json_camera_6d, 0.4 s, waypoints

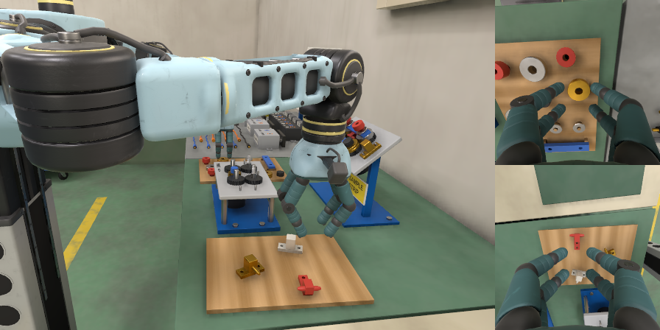R 101 88 517, -4 94 34, -100 -1 -7, 26, tips 19 -21 131, 19 21 131, -19 21 131, -19 -21 131. L -80 -44 1125, -3 94 34, -10 -34 93, 36, tips 19 26 131, 19 -26 131, -19 -26 131, -19 26 131. Base. Camera 392, 3 -94 -34
{"right": {"position": [0.101, 0.088, 0.517], "rotation": [0.066, 0.343, -0.937, -0.997, -0.011, -0.074], "gripper": 0.026, "thumb": [0.019, -0.021, 0.131], "index": [0.019, 0.021, 0.131], "middle": [-0.019, 0.021, 0.131], "ring": [-0.019, -0.021, 0.131]}, "left": {"position": [-0.080, -0.044, 1.125], "rotation": [-0.995, 0.004, -0.100, -0.095, -0.345, 0.934], "gripper": 0.036, "thumb": [0.019, 0.026, 0.131], "index": [0.019, -0.026, 0.131], "middle": [-0.019, -0.026, 0.131], "ring": [-0.019, 0.026, 0.131]}, "base": [0.000, 0.000, 0.000]}

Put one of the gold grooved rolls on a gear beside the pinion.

{"right": {"position": [0.101, 0.088, 0.517], "rotation": [0.066, 0.343, -0.937, -0.997, -0.011, -0.074], "gripper": 0.025, "thumb": [0.019, -0.022, 0.131], "index": [0.019, 0.021, 0.131], "middle": [-0.019, 0.021, 0.131], "ring": [-0.019, -0.020, 0.131]}, "left": {"position": [-0.081, -0.022, 1.137], "rotation": [-0.995, 0.004, -0.100, -0.095, -0.344, 0.934], "gripper": 0.028, "thumb": [0.019, 0.023, 0.131], "index": [0.019, -0.024, 0.131], "middle": [-0.019, -0.024, 0.131], "ring": [-0.019, 0.024, 0.131]}, "base": [0.000, 0.000, 0.000]}
